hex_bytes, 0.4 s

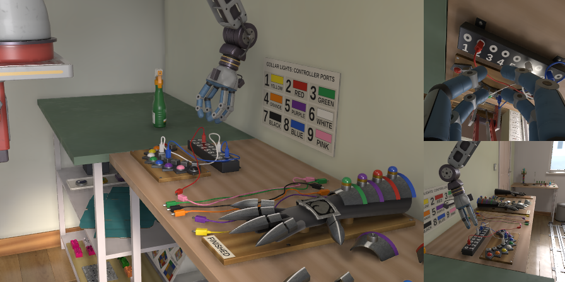R -1 332 1486, -33 93 -16, 73 15 -67, 17, tips 18 -17 147, 18 16 146, -18 17 146, -18 -16 146. Base. Camera 451, 0 26 96, 100 -1 0

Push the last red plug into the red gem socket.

6488A189B77B6CB205DDE800800800800800800800800800800800800800800800
